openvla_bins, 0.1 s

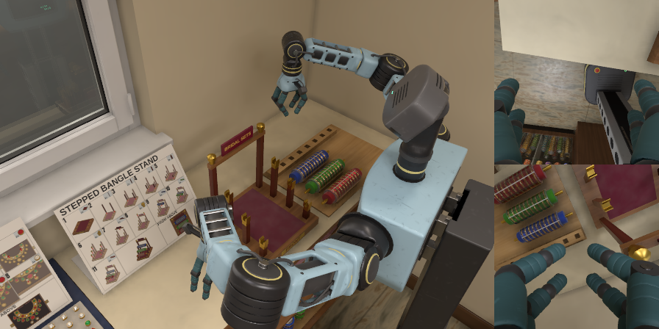R 136 -184 1418, 0 74 67, -93 25 -28, 21, tips 19 -18 131, 19 19 131, -19 18 131, -19 -19 131. L -76 266 1081, 0 75 66, 57 -55 61, 112, tips 19 66 131, 19 -66 131, -19 -66 131, -19 66 131. Base. Camera 1174, 0 -75 -66

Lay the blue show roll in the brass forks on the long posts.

128 128 128 128 128 128 48 128 128 128 128 128 128 128 128 128 128 128 128 128 128 128 128 128 128 255 128 128 128 128 128 128 128 128 128 128 128 128 125 130 122
